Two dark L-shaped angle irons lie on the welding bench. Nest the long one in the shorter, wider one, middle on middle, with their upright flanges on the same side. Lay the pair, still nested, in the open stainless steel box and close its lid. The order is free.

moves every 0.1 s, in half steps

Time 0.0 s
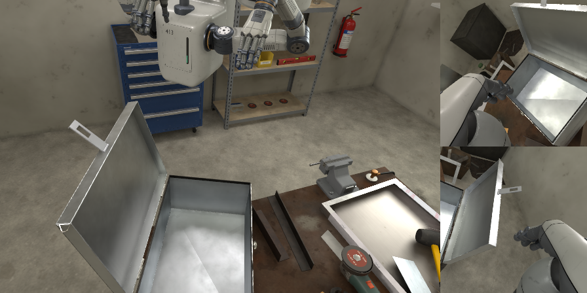C539 R452577490500600501459501409096t515488623i521606624m504606625r487607622l472604602e404544546 L522593475500600499542500591096t515512623i521394624m504394625r487393622l472396602e572592523

Lt500499500i500501500m500501500r500501500l500501500
R484504505 L504514496t500489501i500512501m500512500r500512500l500509505
R460512513 L512536488i500513501e505520518
R433518522 L517550483500492500500t500485501i500514501m500512500r500512500e507524528
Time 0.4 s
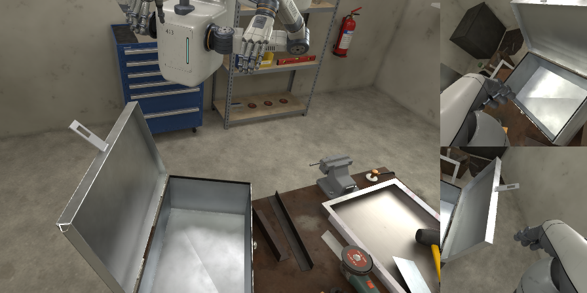C539 R446579492500600500459500409096t515488623i521606624m504606625r487607622l472604602e399544548 L524598473500600500542500591082t515502624i521406625m504404625r488404622l472403606e573594525

R415522529 L517558479502480502500t500487500i500512500m500512500r500512500l501510504e505514536
R405524535 L517560479504470502500t500487500i500512500m500512500r500512500l501511502e505506540
R403526539 L519558481506464504500t500488500i500510500m500512500r500512500l500512502
R405524541 L519556481506462504500t500488500i500511500m500512500r500512500l500511500
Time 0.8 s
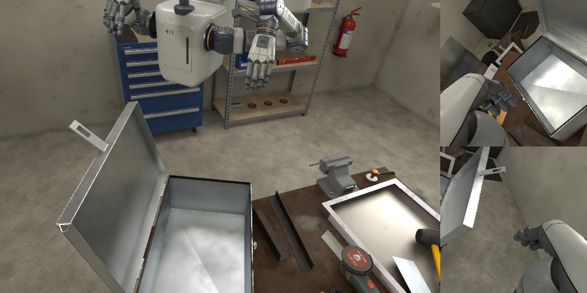C539 R426584500501600500459500409096t515488623i521606624m504606625r487607622l472604602e382551557 L528610469497600503520497598053t515487624i521420626m504418625r488418622l473417609e574596533

R406522543 L519556479504462504500t499500500i500501500m500501500r500507500l500505500
R406520545e438552566 L519554479504464502500t501488498i500507499m500503499r500506500l500505500
R406520547e444558570 L519554479506464502500t500498500i500504500m500505500r500504500l500504500
R408520547e452564568 L521554477506464502500t500497500i500505500m500505500
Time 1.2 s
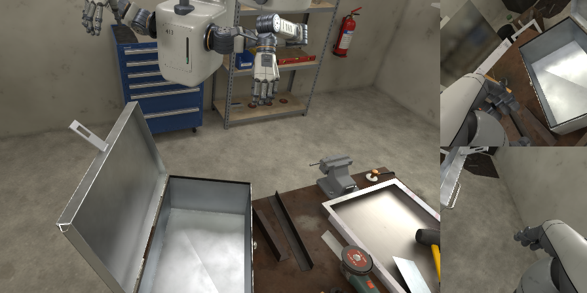C539 R406588510501600500459500409096t515488623i521606624m504606625r487607622l472604602e367563571 L531622464493600506493493600038t515479624i521427625m504424625r488426622l472424609e574594537

R408520545e460568567 L521554477504464504500t500500501m500504500
R408520543 L519552475504464504500t501488498i500507499m500502499
R408520543 L519552475506464502500t502474493i500514497m500506498
R423518535 L521550471506464502500t500494499i500503499m500502500
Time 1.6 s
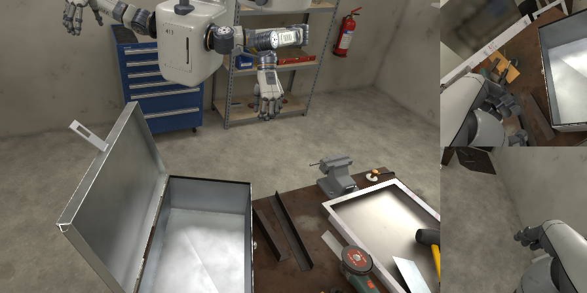C539 R386592519501600500459500409096t515488623i521606624m504606625r487607622l472604602e360579586 L535634459489599508467488594016t516464621i521437624m504429624r488427622l472425609e574592534

R443514524 L521548471506464504500t499509502i500494501m500500501
R465508515 L521548469506464504500
L521546467506464504500
L521546465506464504500
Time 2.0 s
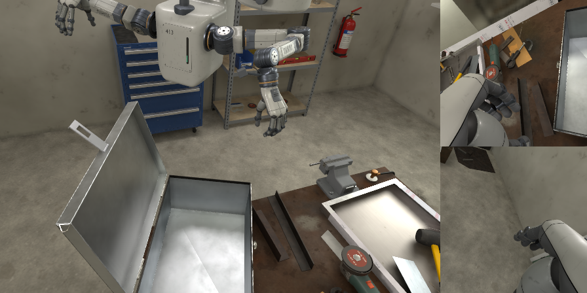C539 R380594522500600500459501409096t515488623i521606624m504606625r487607622l472604602e359586591 L540644452483598509444482581035t515478624i521428625m504428625r488427622l472425609e573592526

L521544465506464502500
L521544465506464502500
L521542467506464504500
R500500500 L521544469506464504500
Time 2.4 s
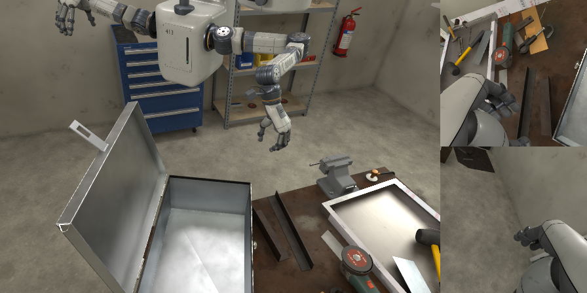C539 R380594522500600501459500409096t515488623i521606624m504606625r487607622l472604602e359585590 L544654445478597509425477562035t515478624i521428625m504428625r488427622l472425609e571595516

L519546471506464502500
L517548473506464502500
L517550475508464504500
L517550479508464504500
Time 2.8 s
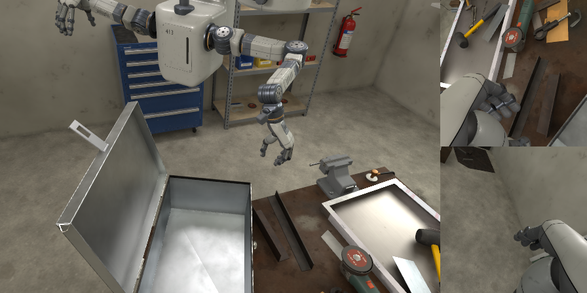C539 R380594522500600500459500409096t515488623i521606624m504606625r487607622l472604602e359585590 L548664439473596508412472538035t515478624i521428625m504428625r488427622l472425609e568600507

L517550479508464502500
L517550481506466502500
L515552480506466502500
L515554482508464502500
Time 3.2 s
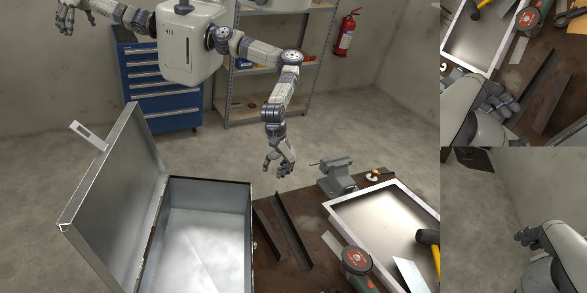C539 R380594522500600500459500409096t515488623i521606624m504606625r487607622l472604602e359585590 L551675434469595505406469512035t515478624i521428625m504428625r488427622l472425609e564606500

L515552484508464504500
L515552484506464504500
L515554484506464502500
L512552486508466502500
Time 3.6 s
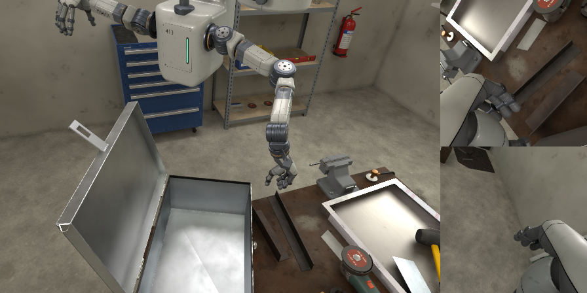C539 R380594522500600500459500409096t515488623i521606624m504606625r487607622l472604602e359585590 L554687430466594502407466485035t515478624i521428625m504428625r488427622l472425609e557613492

L512550486508466502500
L510538488506472502500
L506526492504482500500
L504514496502490500500
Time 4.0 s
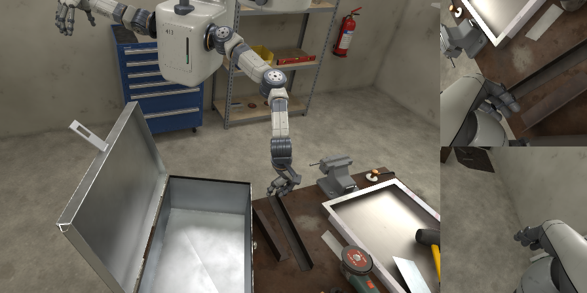C539 R380594522500600501459500409096t515488623i521606624m504606625r487607622l472604602e359585590 L556694428465593500412466468035t515478624i521428625m504428625r488427622l472425609e549619486

hold
hold
L500500500
hold
R500504500 L500504500
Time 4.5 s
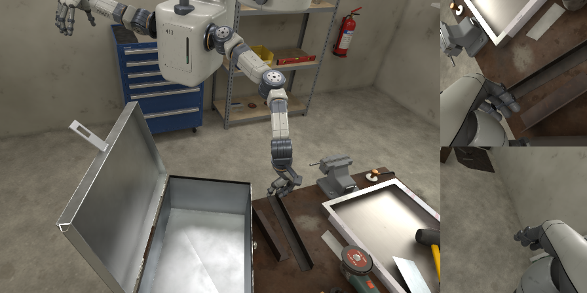C539 R380594522500600501459500409096t515488623i521606624m504606625r487607622l472604602e359585590 L556694428464593499412466467035t515478624i521428625m504428625r488427622l472425609e548620485

R500514500e502512502 L500514500e502508500
R500526500e502526502 L500526500e502522500
R500536500e500538500 L500536500e502538502
R500546500e500546502 L500546500e498546500
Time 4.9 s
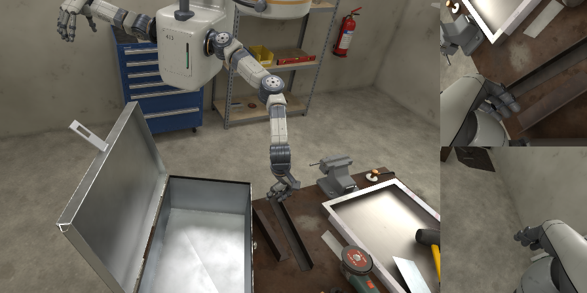C539 R380601522500600501459500409096t515488623i521606624m504606625r487607622l472604602e359590591 L556701428464593499412466467035t515478624i521428625m504428625r488427622l472425609e548624485

R500556500e498554504 L500558500e496552498
R500554500e498552502 L500554500e496550500
R500546500e500546502 L500546500e500544500
R500546500e500544502 L500544500e500544500
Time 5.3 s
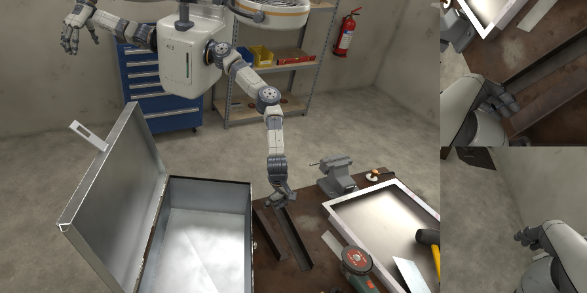C539 R380612522500600500459500409096t515488623i521606624m504606625r487607622l472604602e359601591 L556712428464593499412466467035t515478624i521428625m504428625r488427622l472425609e547635485

R500544500e500544500 L500542500e500544500
R500542500e500542500 L500542500e500542500
R500540500e500542500 L500542500e502542500
R500542500e500544500 L500544500e502544500
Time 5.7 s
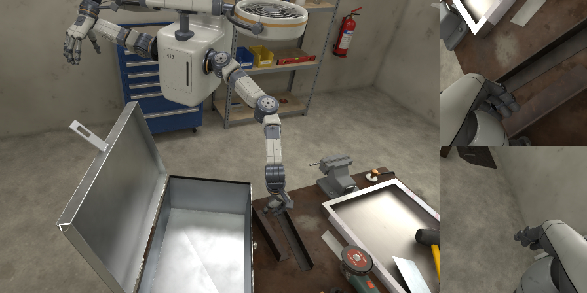C539 R380621522500600500459500409096t515488623i521606624m504606625r487607622l472604602e359611591 L556722428464593499412466467035t515478624i521428625m504428625r488427622l472425609e547644485

R500542500e500544498 L502542500e502544502
R500546500e500546500 L500546500e500546500
R500544500e500544500 L500544500e502544500
R500536500e500540496 L500536500e504540502
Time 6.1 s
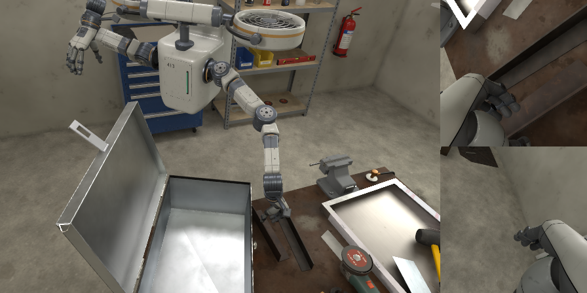C539 R380631522500600501459500409096t515488623i521606624m504606625r487607622l472604602e359620591 L556731428465593499412466467035t515478624i521428625m504428625r488427622l472425609e547654485

R500522500e500528496 L500520498e506528502
L500508498e500512500
hold
L500502502
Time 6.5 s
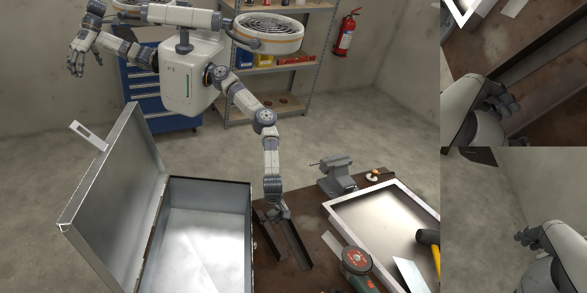C539 R380632522500600501459500409096t515488623i521606624m504606625r487607622l472604602e359624591 L556733428464593499412466467035t515478624i521428625m504428625r488427622l472425609e548658485

hold
hold
L500514500t500494500i500505500m500505500r500505500l500504500
L498530498
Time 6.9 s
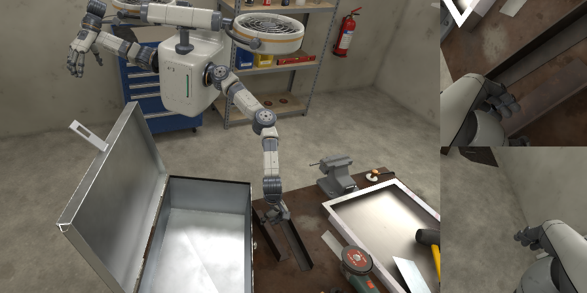C539 R380633522500600501459500409096t515488623i521606624m504606625r487607622l472604602e359624591 L556735428464593499412466467031t515476625i521430626m504430625r488429622l472427609e547658485

L496540498i500506500m500505500r500505500l500504500
L498544498498500500500t500495500i500506500m500505500r500505500l500505500
L500542500t500496500i500506500m500505500r500505500l500505500
L500536500t500496500i500506500m500505500r500505500l500505500
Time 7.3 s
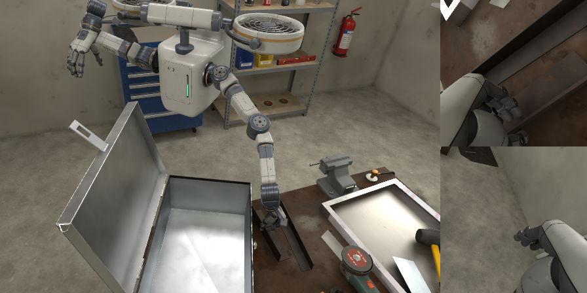C539 R380633522500600501459500409096t515488623i521606624m504606625r487607622l472604602e359624591 L556744428464593499412466467018t515470625i521437626m504436625r488435622l472432609e542663483

L500530500t500496500i500506500m500505500r500505500l500505500
L500522500t500496500i500506500m500505500r500505500l500506500
L500512500t500495500i500506500m500505500r500505500l500506500
Lt500495500i500506500m500505500r500505500l500506500
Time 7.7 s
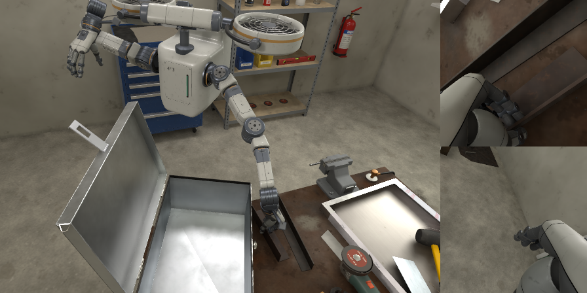C539 R380633522500600501459500409096t515488623i521606624m504606625r487607622l472604602e359624591 L556748428464593499412466467006t515465625i521444626m504442625r488441622l472439609e538666482

Lt500495500i500506500m500505500r500505500l500506500
Lt500499500i500502499m500505500r500505500l500506500
Lt500498500i500504499m500501500r500508500l501507500
Lt502481493i499512495m500504498r500507500l501506500
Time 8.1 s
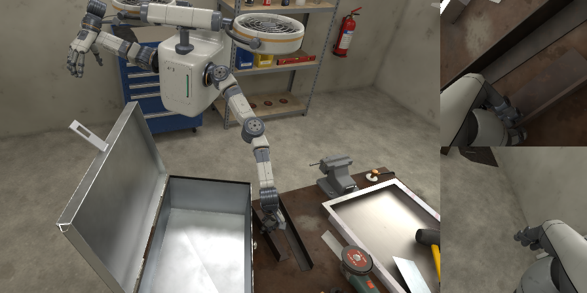C539 R380633522500600501459500409096t515488623i521606624m504606625r487607622l472604602e359624591 L556747428465594499412466467004t515466625i521448626m504446626r487449622l472447610e538666482

Lt504464482i498518491m500507495
Lt507454471i498523487m501511493r501507497
Lt506456473i497523487m501509495r502508496
Lt505458475i496524487
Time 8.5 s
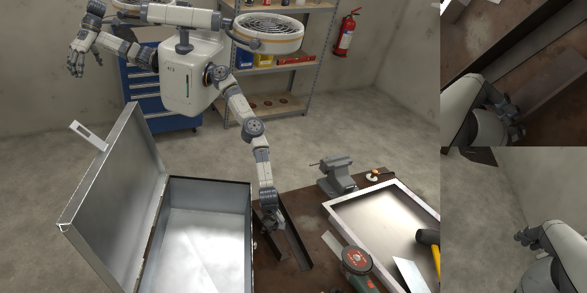C539 R380633522500600501459500409096t515488623i521606624m504606625r487607622l472604602e359624591 L555747427465594499411467468000t516461624i521448626m505448624r487450622l473450610e537666482

L502500500500500502500
L508482500500508502500
L514458498500516502500
L522426499500518502500
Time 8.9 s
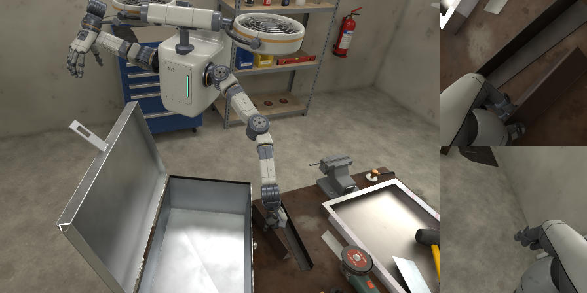C539 R380633522500600501459501409096t515488623i521606624m504606625r487607622l472604602e359624591 L557742427465594502409467475000t516458623i521446626m505447625r488450623l473449610e542663483

L524406497500516502500t505462476i497527485m500510494r501509495
L528398499500496500500t504464478i497531484l500502499
L524404501500476500500t503465479i497532483r501505497
L524408501500466500500
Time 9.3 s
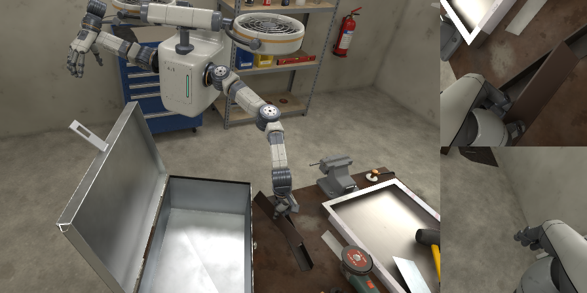C539 R380633522500600501459501409096t515488623i521606624m504606625r487607622l472604602e359624591 L563722427465594500411467468000t517457623i521444627m504448624r488452621l473451609e550654486

L522410501500464500500
L522412503500462500500
L520412503500462500500
L514412502502464500500
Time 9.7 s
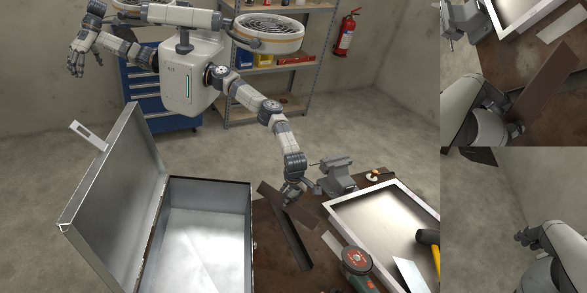C539 R380633522500600501459501409096t515488623i521606624m504606625r487607622l472604602e359624591 L568703427467594490424467445000t517457623i521444627m504448624r488452621l473452609e551647485

L502414502502466500500t502466479
L482418501502464500500
L462426501500464498500
L442444498500468498500
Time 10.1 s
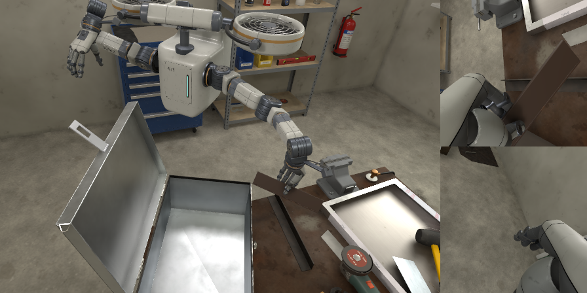C539 R380633522500600501459501409096t515488623i521606624m504606625r487607622l472604602e359624591 L563687426471594481441467427000t517457623i521444627m504448624r488452621l473452609e548642483

L432464500502470498500
L424480501502468500500
L416490501502464500500t501466479i497533482
L410496501502464500500
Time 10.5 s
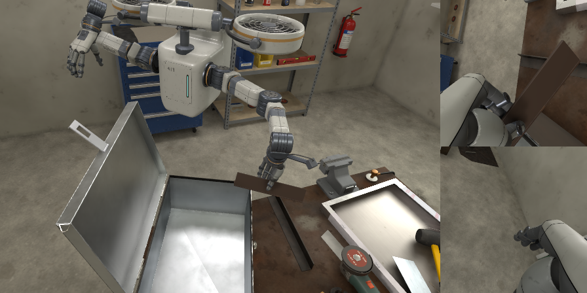C539 R380633522500600501459501409096t515488623i521606624m504606625r487607622l472604602e359624591 L546684426477594475461468414000t517457623i521444627m504448624r488452621l473452609e548637483

L410496501502464500500
L410496501502464500500
L412496499500464500500t501466480
L408496499500464502500
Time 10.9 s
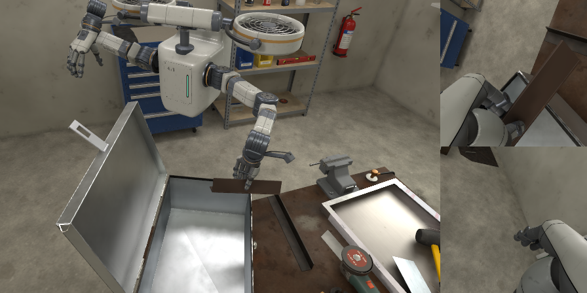C539 R380633522500600501459501409096t515488623i521606624m504606625r487607622l472604602e359624591 L527684426485594470485468406000t517457623i521444627m504448624r488452621l473452609e544637480

L410496501502464502500
L412498501502464500500
L414504501502464500500
L418516499502464500500t500467480m501510494
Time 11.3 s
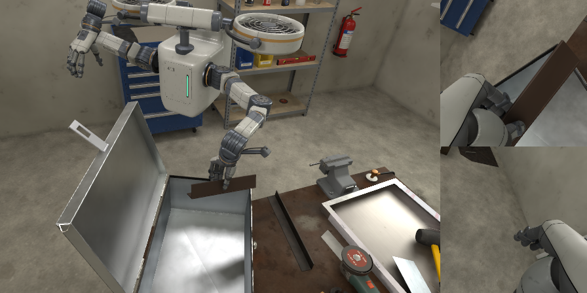C539 R380633522500600501459501409096t515488623i521606624m504606625r487607622l472604602e359624591 L508686426492594468511469406000t517457623i521444627m504448624r488452621l473452609e538638477

L422532499502462500500
L434550500500462500500
L450562500500464502500e490518494
L468574501500466502500
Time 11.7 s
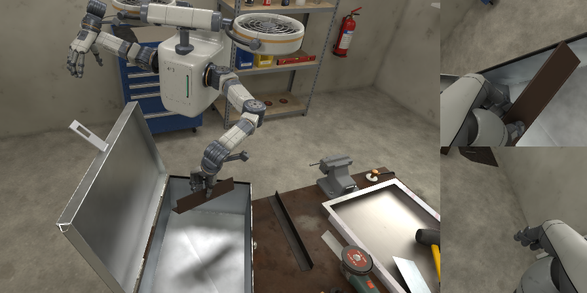C539 R380633522500600501459501409096t515488623i521606624m504606625r487607622l472604602e359624591 L496698426501595467536469412000t517457623i521444627m503448624r488452621l473452609e534642474

L482582499500472500500
L494592500500482500500
L500600500t499467481
L502598502500498502500
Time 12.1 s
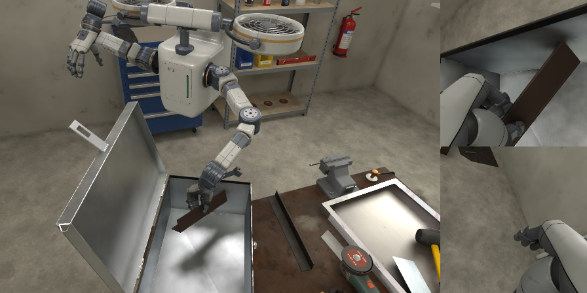C539 R380633522500600501459501409096t515488623i521606624m504606625r487607622l472604602e359624591 L494720426505595468546469417000t516457623i521444627m503448624r488452621l473452609e532650474

L500592502
L500570502500500500500
L500550502
L500524502
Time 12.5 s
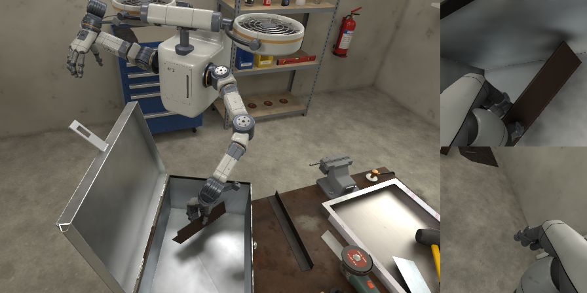C539 R380633522500600501459501409096t515488623i521606624m504606625r487607622l472604602e359624591 L494734426505595468546469417000t516458623i521444627m503448624r488451621l473452609e527658474

hold
L500494500
hold
hold
L500506502500504500500t498467481i497533481m502511494
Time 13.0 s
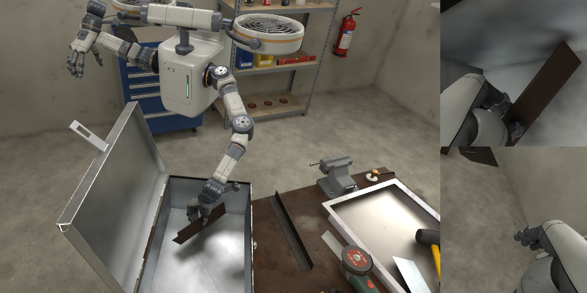C539 R380633522500600501459501409096t515488623i521606624m504606625r487607622l472604602e359624591 L494735426505595468546469417000t516458623i521444627m503448624r488451621l473452609e527659474

L500518502500510500500
L500530502500512500500
L500532502500508500500t498467481m501510494
L500530502
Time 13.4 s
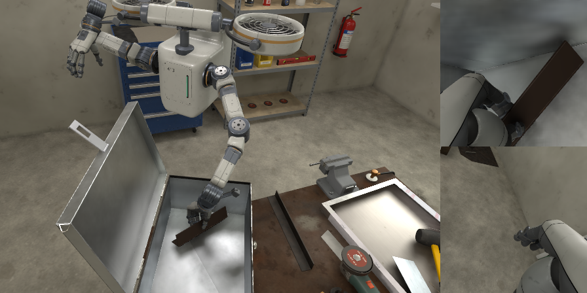C539 R380633522500600501459501409096t515488623i521606624m504606625r487607622l472604602e359624591 L494741426503595468540469414000t516458623i521445626m505448624r488451622l473451609e523662474

L500524502
L500520502i497531482m499509495
L500518502m498507496r500504497
L500512496500496502500t499464479i497530483r500503498
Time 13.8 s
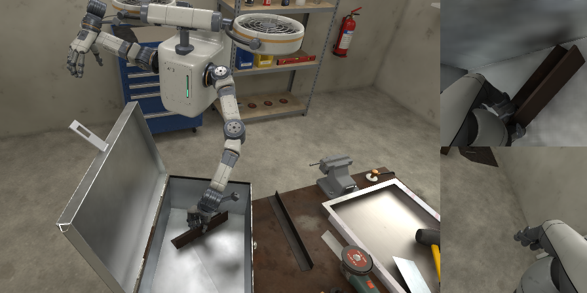C539 R380633522500600501459501409096t515488623i521606624m504606625r487607622l472604602e359624591 L494746426502595468540469414000t516461624i521447626m505449624r488453620l473451609e519665474

L498506490498488504500
L495502478496480508500
L491500468494472510500t500463479m501508496
L491500464492468510500
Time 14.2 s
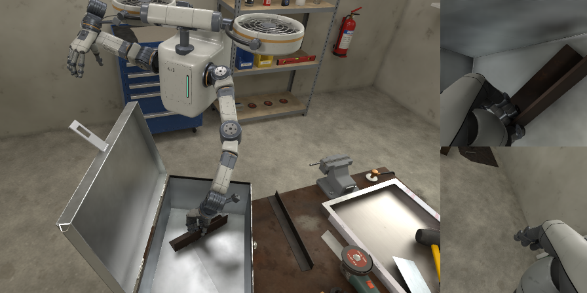C539 R380633522500600501459500409096t515488623i521606624m504606625r487607622l472604602e359624591 L493746422502594467553471421000t514461624i521448625m504448624r487450621l473451609e516666474

L491500464492466510500e462506499
L491502464492466510500e456506500
L487502466490466510500i497527485m501508496e468508499
L489500462488466508500e488506502
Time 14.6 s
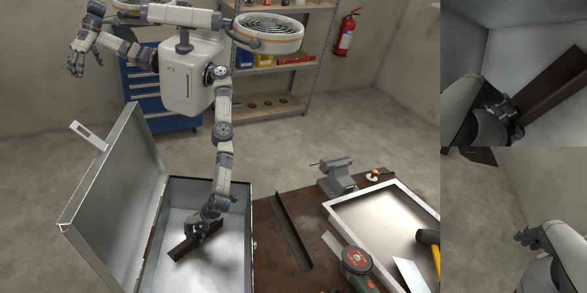C539 R380633522500600501459500409096t515488623i521606624m504606625r487607622l472604602e359624591 L491746415503592462573472438000t513462624i521449625m504448624r487449622l472451609e508668474

L489502464488464508500t503461478i497526485r502508496
L489502462488464508500e506506498
L487500462486466508500e514506500
L489500462486468506500e522502501
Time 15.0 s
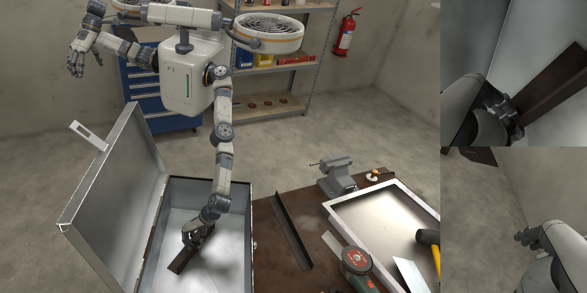C539 R380633522500600501459500409096t515488623i521606624m504606625r487607622l472604602e359624591 L489746407508590457588473461000t513462624i521450625m505448624r488448622l472451609e509668475

L489502466486470504500t504461478i497525486m500507496l501502499e520504499
L493502474490476504500e512504500
L495500480492484504500e504504500
L498502488494490500500e506502498
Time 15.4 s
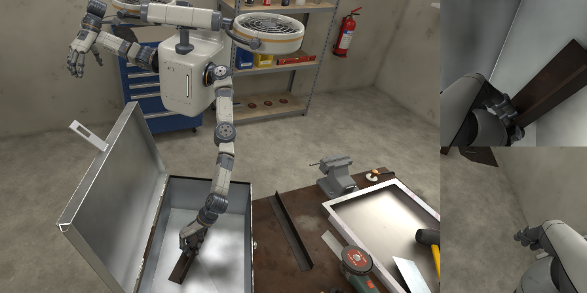C539 R380633522500600501459501409096t515488623i521606624m504606625r487607622l472604602e359624591 L487746402513588454594474478000t513462624i521450625m505448624r488448622l472451609e511669475

Le506502500
hold
Lt506460478i497524486
L500504496t505464482i498522488m500506497r501507496
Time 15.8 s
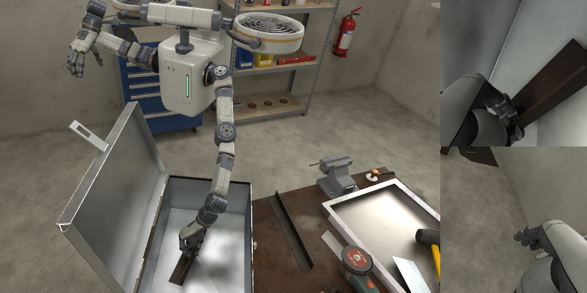C539 R380633522500600501459500409096t515488623i521606624m504606625r487607622l472604602e359624591 L487746402514587453594474480000t513462624i521450625m505448624r488448622l472452608e512669475

Lt502482494i499510496m500503499r500503498l501500500
L500500496t500501500i500499500m500499500r500499500l500499500
Lt500502500i500497500m500497500r500497500l499498500
L500496496t500504500i500496500m500495500r500495500l499495500
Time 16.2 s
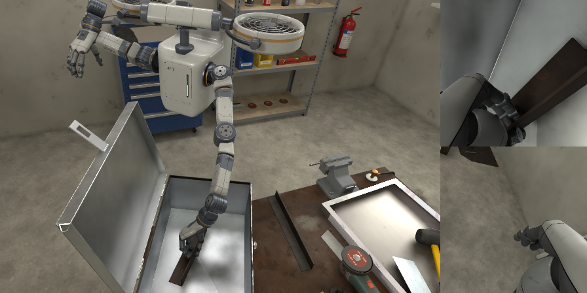C539 R380633522500600501459501409096t515488623i521606624m504606625r487607622l472604602e359624591 L487746401514587453594474480003t513465625i521448625m505447624r488447622l472451608e511669475

L500486498t500510499i500484501m500487500r500485500l499481501
L500474498t501510499i500486500m500489501r500487500l500484501
L500466500t501506500i500490500m499492501l500489500
L500458500t501501501l501494500e544468496
